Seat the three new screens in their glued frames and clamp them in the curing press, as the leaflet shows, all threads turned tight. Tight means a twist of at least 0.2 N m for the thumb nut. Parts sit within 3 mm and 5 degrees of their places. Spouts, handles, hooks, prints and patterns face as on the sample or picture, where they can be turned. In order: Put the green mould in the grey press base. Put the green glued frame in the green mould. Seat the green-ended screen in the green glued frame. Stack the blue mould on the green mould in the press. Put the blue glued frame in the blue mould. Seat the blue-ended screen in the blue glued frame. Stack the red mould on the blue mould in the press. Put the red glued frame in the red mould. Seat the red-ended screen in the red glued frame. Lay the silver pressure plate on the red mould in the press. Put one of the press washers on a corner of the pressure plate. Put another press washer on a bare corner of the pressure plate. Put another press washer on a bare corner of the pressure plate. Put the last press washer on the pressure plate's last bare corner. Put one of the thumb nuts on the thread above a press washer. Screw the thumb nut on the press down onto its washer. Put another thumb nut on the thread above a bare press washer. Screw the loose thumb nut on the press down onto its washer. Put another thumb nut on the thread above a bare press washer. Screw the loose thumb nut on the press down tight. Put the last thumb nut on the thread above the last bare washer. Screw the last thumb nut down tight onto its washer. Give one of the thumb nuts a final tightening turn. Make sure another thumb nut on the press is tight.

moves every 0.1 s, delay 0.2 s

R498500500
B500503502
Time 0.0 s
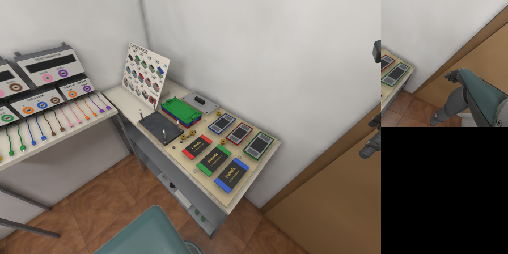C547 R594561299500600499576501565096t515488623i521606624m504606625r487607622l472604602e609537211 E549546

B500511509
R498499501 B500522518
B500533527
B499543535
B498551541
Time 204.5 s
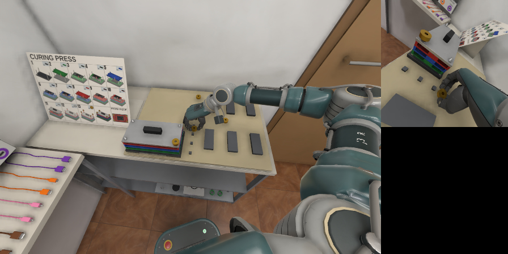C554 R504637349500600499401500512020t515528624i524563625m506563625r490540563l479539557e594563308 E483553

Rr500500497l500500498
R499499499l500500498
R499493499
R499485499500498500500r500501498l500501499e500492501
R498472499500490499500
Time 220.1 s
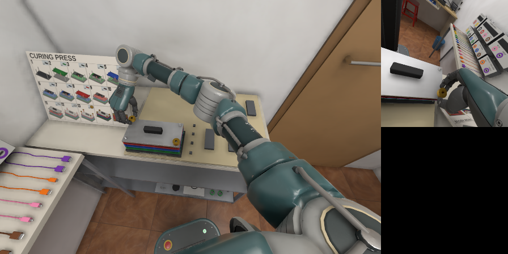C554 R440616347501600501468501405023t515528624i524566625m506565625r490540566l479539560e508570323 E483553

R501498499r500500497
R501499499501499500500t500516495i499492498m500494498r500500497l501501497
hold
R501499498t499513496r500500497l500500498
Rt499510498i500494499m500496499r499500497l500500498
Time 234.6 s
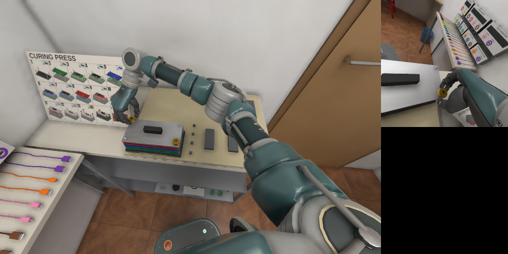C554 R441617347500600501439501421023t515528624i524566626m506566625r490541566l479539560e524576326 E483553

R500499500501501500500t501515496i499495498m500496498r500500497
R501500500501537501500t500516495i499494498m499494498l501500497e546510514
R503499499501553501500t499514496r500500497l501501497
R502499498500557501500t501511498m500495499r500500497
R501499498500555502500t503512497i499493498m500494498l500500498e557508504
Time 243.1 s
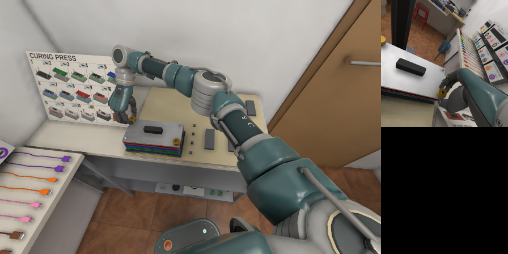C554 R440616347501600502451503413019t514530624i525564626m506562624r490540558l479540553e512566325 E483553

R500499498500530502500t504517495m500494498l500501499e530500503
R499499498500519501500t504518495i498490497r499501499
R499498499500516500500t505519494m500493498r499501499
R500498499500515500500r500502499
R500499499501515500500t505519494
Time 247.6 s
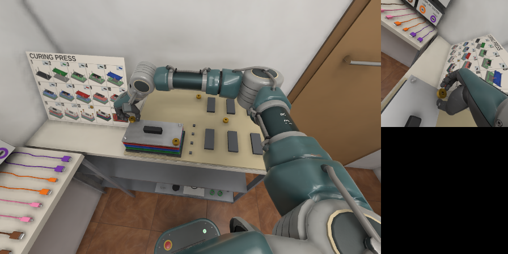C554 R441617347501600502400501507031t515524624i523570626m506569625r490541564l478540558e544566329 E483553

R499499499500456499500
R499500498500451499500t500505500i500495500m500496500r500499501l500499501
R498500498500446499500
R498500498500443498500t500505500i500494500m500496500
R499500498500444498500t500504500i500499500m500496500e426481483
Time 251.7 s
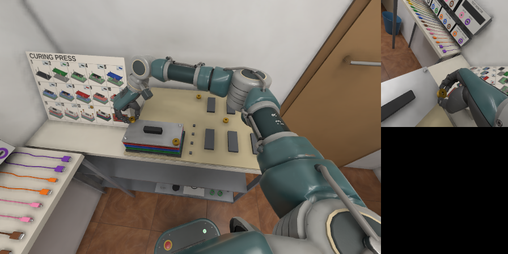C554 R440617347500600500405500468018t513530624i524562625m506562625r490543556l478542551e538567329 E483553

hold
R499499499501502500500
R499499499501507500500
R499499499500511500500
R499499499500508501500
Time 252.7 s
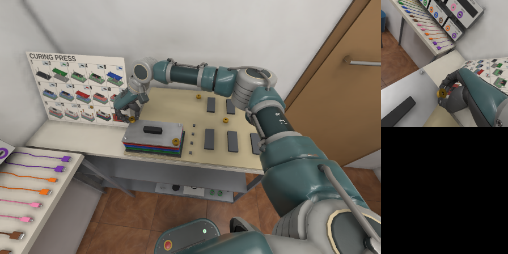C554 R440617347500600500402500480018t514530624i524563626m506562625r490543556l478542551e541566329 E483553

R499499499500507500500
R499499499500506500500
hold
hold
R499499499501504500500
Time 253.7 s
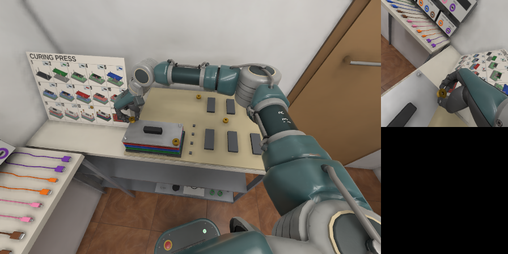C554 R440617347500600500400500493018t514530624i524563626m506562625r490543556l478542551e543564329 E483553

R499499499501508500500
R499499499500506500500
R499499499500503500500
hold
hold
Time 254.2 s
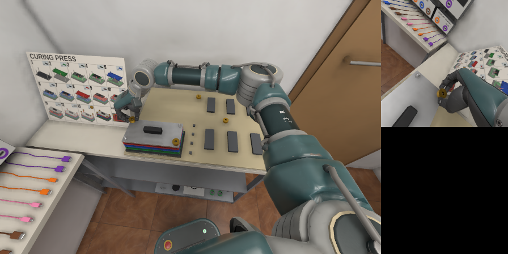C554 R440617347500600500400500500018t514530624i524563626m506562625r490543556l478542551e543563329 E483553

R499499499500505500500
R499499499500508501500t511530488
hold
hold
hold
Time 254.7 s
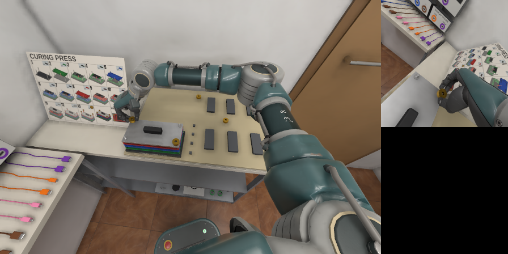C554 R440617347500600500400500506018t514529624i524562626m506562625r490543556l478542551e544563329 E483553

Rt506516495i498492497m500493497
R499498499500502499500t499500500i500500501m500499500
Rt500499500i500501500m500501500
Rt501499500i500502500m500501500
Rt501499499i500502499m500502499
R500497498t501499500i500503500m500503500
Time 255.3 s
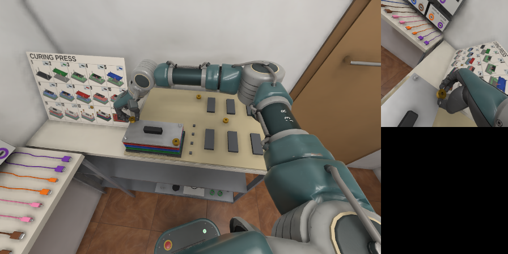C554 R440617347500600500400500508023t513527625i524564626m506563625r490543556l478542551e544562329 E483553

R500494498t501493500i500508500m500509501r500500503l500499503
R500492499t501494500m500507501r500499503
R500494499t500496500r500498507l501498506
Rr500499504l500499503
Rr500499503
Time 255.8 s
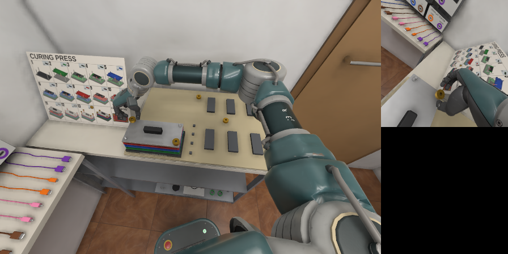C554 R440614347500600500400500509037t515520624i524573626m506572626r490541560l478540554e544561329 E483553

Rt500501500r500500502l500500502
R499499499
R500493499r500500502
R503487501r500500502l500500502
R515487511501502500500e514493499
R529492522500505500500r500500502e525495497
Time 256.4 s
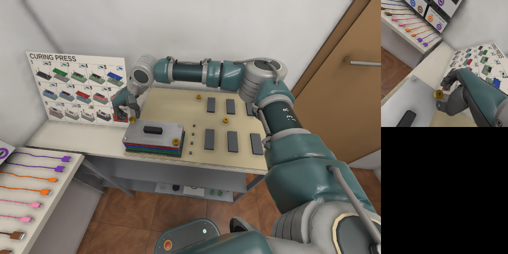C554 R441612347500600500400500509037t515521625i524573626m506572626r490541564l478540558e544560329 E483553

R540502530500507500500l501499501e531502495
R545511534500507500500e530508494
R546516536500507500500e528510493
R546515536500507500500e526509492
R546515535500508500500e524507492
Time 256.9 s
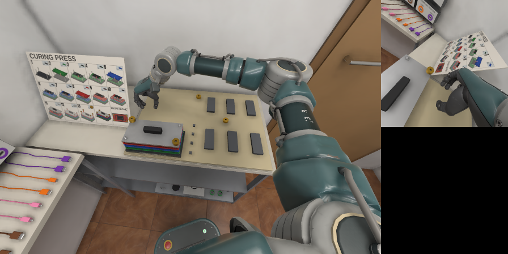C554 R459612362500600500402500519037t515521625i524573626m506572626r490541566l479539560e557559327 E483553

R546515536500508499500
R546515536500507499500
R546514536500507500500
R546514536501507500500
R546515535501507500500e505507497
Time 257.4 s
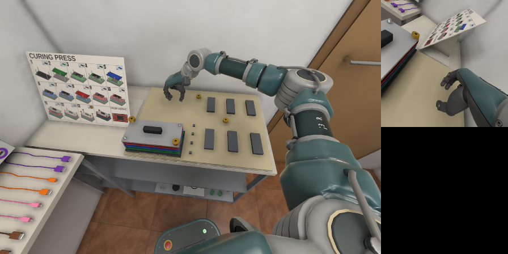C554 R485620382500600500405500532037t515521625i524573626m506572626r490541566l479539560e569564323 E483553

R543514532500507499500
R538511529500507499500
R526508520501505500500
R516505512
R507501505
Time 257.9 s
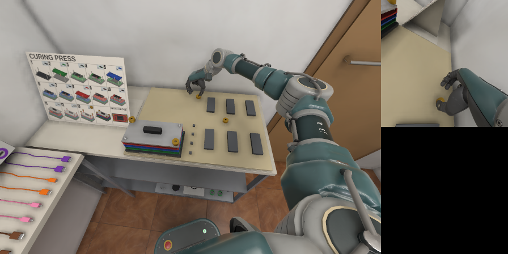C554 R508628399500600500410500544037t515521625i524573626m506572626r490541566l479539560e571568321 E483553

hold
hold
hold
hold
R499502498
R499506498
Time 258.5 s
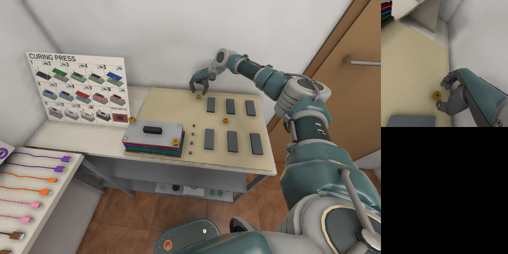C554 R511629402500600501411500545037t515521625i524573626m506572626r490541566l479539560e571569321 E483553

R499511498499501500500
R500513498
R499512498
R500508498t500503500i500496500m500497500
R500504498t500506500i500493500m500494500
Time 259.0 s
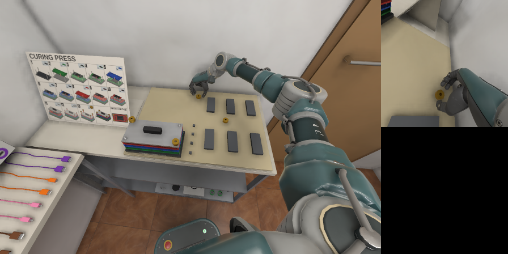C554 R511633402500600500411500546037t515521625i524573626m506572626r490541566l479539560e570571321 E483553

R500501499
Rt500505500i499493500m500494500
Rt500505500i499493500m500494500
R499499498t500505500i500493500m500494500
Rt500504499i500497499m500498499
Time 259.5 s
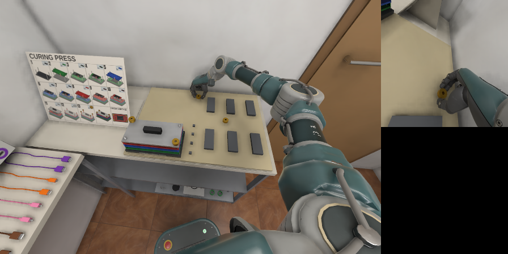C554 R511636402500600500411500546024t515527625i524566626m506566626r490541566l479539560e569573321 E483553

Rt501510497i499496498m500497498r500500498l500501498
Rt502517495i499494497m500495497r500500497l501500497
Rt502517495i499493497m500493497l501500497
Ri499491497m500492497r500500497l501500497
Rr500500497
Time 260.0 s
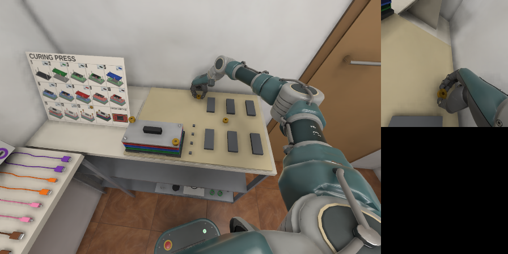C554 R511636401500600500411500546020t515529624i524563626m506564625r490541565l479539558e569573321 E483553

Rl500500498
Rr499500497l500500498
R499498499
Rt502516495m499492497r500500497l500501498
hold
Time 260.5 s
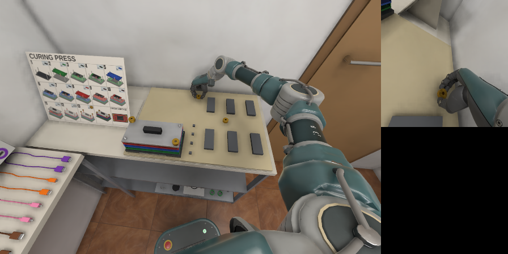C554 R511636401500600500411500546019t515529624i525562625m507563625r490540560l479539554e569573321 E483553

hold
R499492497500499499500r500501498l500501498
R498485493500496499500
R493482482500483499500e501492501
R488483470500470498500i498491498r499502499l500501500e497493503
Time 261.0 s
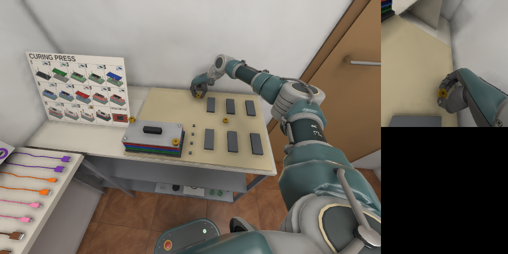C554 R511633400501600500410501543019t515529624i525562625m506563625r490541557l478541551e570571321 E483553

R484483462499462497500e492495504
R482482458499457497500e489496504
R482483456500455498500e487496506
R482482456500455498500e485493507
R482482456500456497500
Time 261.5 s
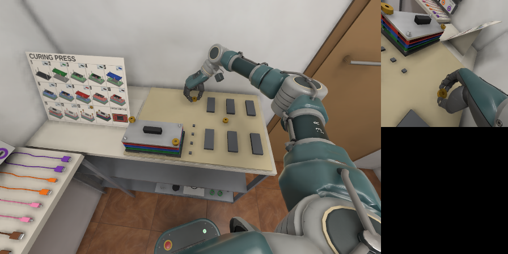C554 R503624381505600502403505476019t515529624i524563626m506563625r490543556l478542551e568568323 E483553

R482483456501456497500
R482483456501456498500
R483483456501456498500e483491506
R483483455502455498500
R483483456502456498500
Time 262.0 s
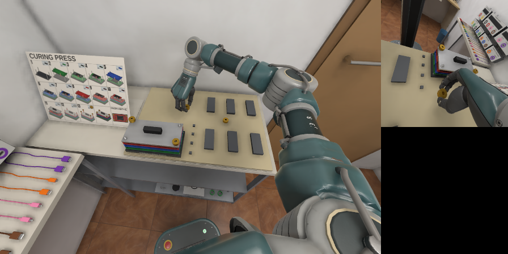C554 R495616361505600508445509417019t515529624i524563626m506563625r490543556l478542551e562565325 E483553

R484485459502459499500e482492505
R486489464501463500500e485484504
R491498476501475500500e489487503
R495507488500488499500
R498508496
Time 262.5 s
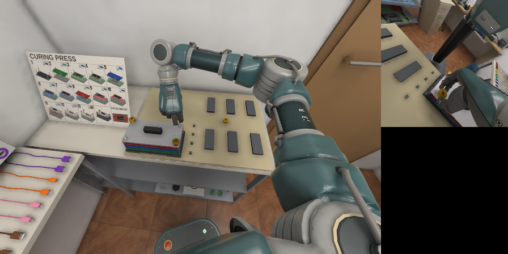C554 R487609341498599513516513402019t515529624i524563626m506563625r490543556l478542551e554559328 E483553

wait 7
R500500499
hold
hold
R499500498
hold
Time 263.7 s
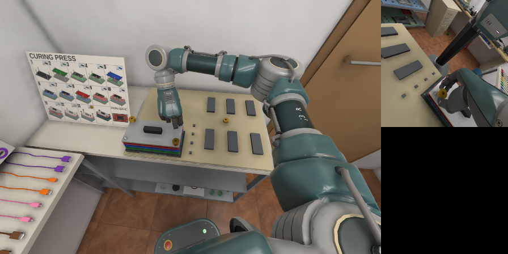C554 R486611340498599513522513403019t515529624i524563626m506563625r490543556l478542551e552558328 E483553

R500500499501500500500
R503501499502500500500
R505502498503499500500t501515496i498490497
R505502497504499501500
R504502498504500501500
R504502498503500500500
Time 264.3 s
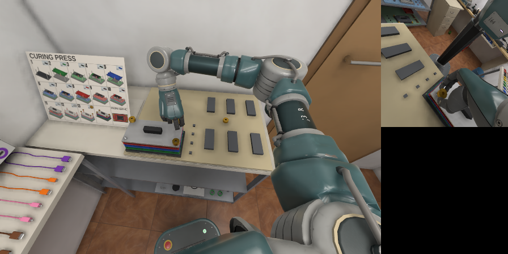C554 R488612339498599516522516404019t515529624i524562626m506563625r490543556l478542551e554558328 E483553

R502503498
R500503499
R499502500
R499501501
R499500502496500499500
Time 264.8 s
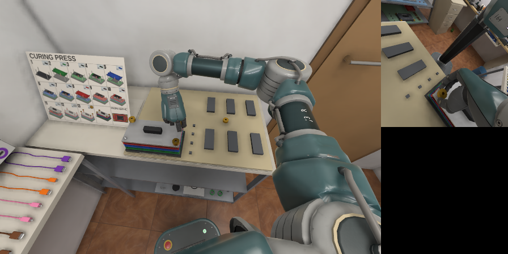C554 R489614339497598519523519405019t515529624i524562626m506563625r490543556l478542551e556559327 E483553

R499500503492500498500
R498500502489500497500
R498501502489500497500e484499503
R499503501491500498500e489495502
R499503500495500499500
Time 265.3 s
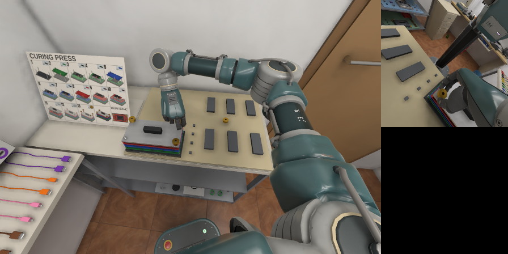C554 R489614340501600507523506403019t515529624i524562626m506563625r490543556l478542551e552560328 E483553

R499502499498500499500
hold
hold
R500500499501525501500t500511497i499493498m500495498e519500497
R501500499502549502500t500503499i500498499m500499499
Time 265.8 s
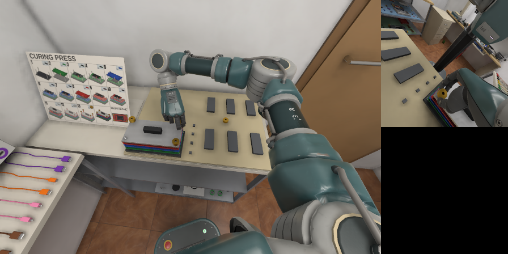C554 R489615341502600499523499403019t515529624i524562626m506563625r490543556l478542551e549559329 E483553

R501500499501559502500t500499500i499500500m500501500e551502487
R500500499500560501500t501500500m500499500
R500499499500560501500
R500499499501559501500i500499500e549496477
R500500499500554501500
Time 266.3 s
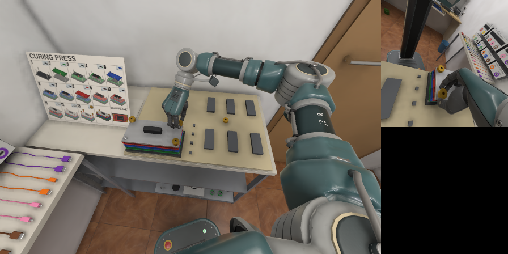C554 R489615341501600500438500422022t514527624i524564626m506565626r490543556l478542551e568560324 E483553

R499499499500549501500t501502500i500498499
R499499499501545501500m500497499e525483485
R500499498501540501500i500497500m500496499
R500499498500536501500i500497500
R499500498500535500500i499497499m500496498
